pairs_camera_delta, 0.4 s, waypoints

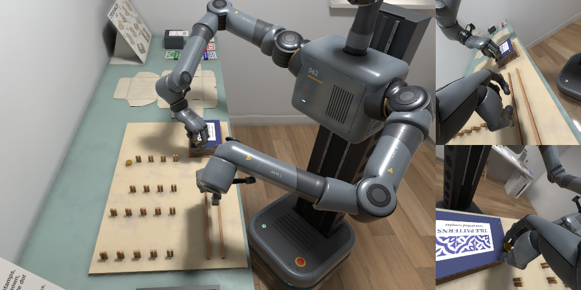R -77 -15 1152, -4 76 65, 81 40 -43, 24, tips 16 27 123, 25 67 125, 6 67 124, -14 43 56. L -16 151 955, -2 75 66, 28 64 -72, 12, tips 17 -26 107, 26 -67 109, 6 -44 74, -13 -40 67. Base. Camera 814, 3 -76 -65

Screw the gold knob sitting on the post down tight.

R: position x=+0 y=+0 z=-1 rotation rx=+2.0 ry=-38.6 rz=-33.0 grip=+1 thumb thumb_x=+1 thumb_y=-1 thumb_z=+0 index index_x=+0 index_y=+0 index_z=+0 middle middle_x=+0 middle_y=+0 middle_z=+0 ring ring_x=+0 ring_y=-3 ring_z=+8 | L: position x=+0 y=+0 z=+0 thumb thumb_x=+0 thumb_y=+1 thumb_z=+0 index index_x=+0 index_y=+0 index_z=+0 middle middle_x=+0 middle_y=+0 middle_z=+0 ring ring_x=+0 ring_y=+0 ring_z=+0 | base forward=+0 left=+0 turn_left=+0.0
